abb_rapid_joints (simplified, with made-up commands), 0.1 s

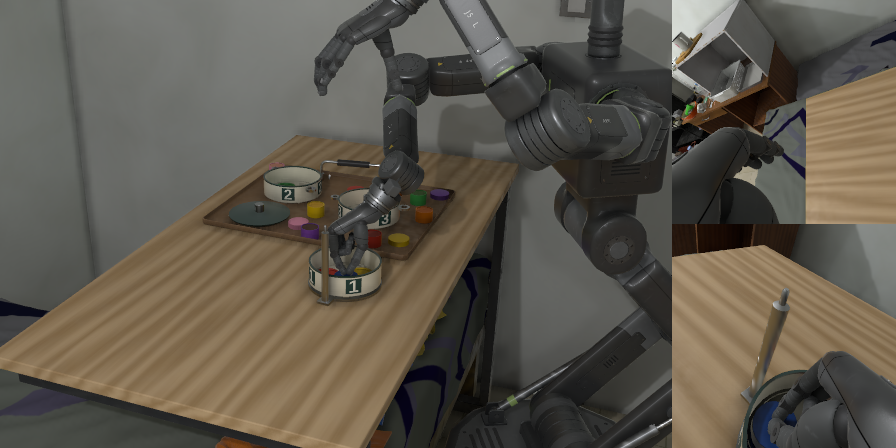R joints 89 8 -112 89 41 -58 119, 517 92 55, 4 33 -94, 99 -14 0, 0, tips 17 41 122, 17 52 124, 6 43 66, -10 40 59, -21 39 53. L joints 107 44 -49 79 68 -109 25, 523 320 493, 0 0 -100, -100 0 0, 96, tips 15 12 123, 21 -106 124, 4 -106 125, -13 -107 122, -28 -104 102. Torso joints 282. Base. Camera 673 1601 832, -8 -91 -41, -100 9 1
T_ROB_R: MoveAbsJ [88.9,7.5,-111.9,89.2,41.0,-58.5,119.2], v10, fine, tool0;
T_ROB_R: g_MoveTo 0.0;
T_ROB_R: Set_thumb [17.0,41.4,122.3];
T_ROB_R: Set_index [17.2,52.3,123.7];
T_ROB_R: Set_middle [6.4,43.4,66.3];
T_ROB_R: Set_ring [-9.7,39.9,59.1];
T_ROB_R: Set_little [-21.2,39.2,53.5];
T_ROB_L: MoveAbsJ [106.8,43.9,-49.5,78.8,68.1,-109.2,25.1], v10, fine, tool0;
T_ROB_L: g_MoveTo 96.0;
T_ROB_L: Set_thumb [15.0,12.0,123.1];
T_ROB_L: Set_index [21.1,-105.7,124.2];
T_ROB_L: Set_middle [4.0,-106.2,125.3];
T_ROB_L: Set_ring [-12.5,-106.9,121.5];
T_ROB_L: Set_little [-28.1,-104.4,102.2];
Set_torso [281.7];
Set_base [0.0,0.0,0.0];

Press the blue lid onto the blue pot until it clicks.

T_ROB_R: MoveAbsJ [90.9,8.3,-111.4,91.1,43.0,-59.6,118.5], v80, fine, tool0;
T_ROB_R: g_MoveTo 30.6;
T_ROB_R: Set_thumb [15.0,12.4,124.3];
T_ROB_R: Set_index [15.2,81.3,125.7];
T_ROB_R: Set_middle [6.4,43.4,73.3];
T_ROB_R: Set_ring [-9.7,40.9,64.1];
T_ROB_R: Set_little [-21.2,39.2,57.5];
T_ROB_L: MoveAbsJ [106.9,43.8,-49.5,78.8,68.1,-109.4,25.3], v30, fine, tool0;
